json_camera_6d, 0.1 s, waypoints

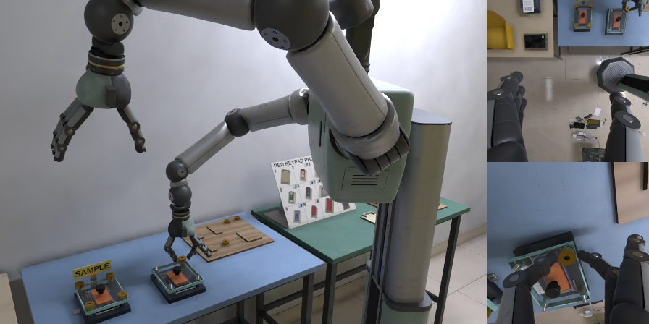R -214 330 1460, -1 95 30, 94 -9 32, 30, tips 0 -26 145, 23 90 139, 0 22 146, -23 89 140. L -267 -30 776, -21 87 44, 86 -5 51, 126, tips 0 76 145, 23 -74 147, 0 -74 147, -23 -74 147. Base. Camera 1588, 1 -96 -29
{"right": {"position": [-0.214, 0.330, 1.460], "rotation": [-0.334, -0.288, 0.898, 0.943, -0.090, 0.321], "gripper": 0.030, "thumb": [0.000, -0.026, 0.145], "index": [0.023, 0.090, 0.139], "middle": [0.000, 0.022, 0.146], "ring": [-0.023, 0.089, 0.140]}, "left": {"position": [-0.267, -0.030, 0.776], "rotation": [-0.461, -0.484, 0.744, 0.862, -0.045, 0.505], "gripper": 0.126, "thumb": [0.000, 0.076, 0.145], "index": [0.023, -0.074, 0.147], "middle": [0.000, -0.074, 0.147], "ring": [-0.023, -0.074, 0.147]}, "base": [0.000, 0.000, 0.000]}

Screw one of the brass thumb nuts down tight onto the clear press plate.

{"right": {"position": [-0.214, 0.330, 1.459], "rotation": [-0.965, -0.088, 0.246, 0.261, -0.284, 0.923], "gripper": 0.023, "thumb": [0.000, -0.022, 0.145], "index": [0.023, 0.102, 0.129], "middle": [0.000, 0.018, 0.147], "ring": [-0.023, 0.102, 0.129]}, "left": {"position": [-0.267, -0.029, 0.776], "rotation": [-0.461, -0.485, 0.743, 0.862, -0.044, 0.505], "gripper": 0.126, "thumb": [0.000, 0.076, 0.145], "index": [0.023, -0.074, 0.147], "middle": [0.000, -0.074, 0.147], "ring": [-0.023, -0.074, 0.147]}, "base": [0.000, 0.000, 0.000]}
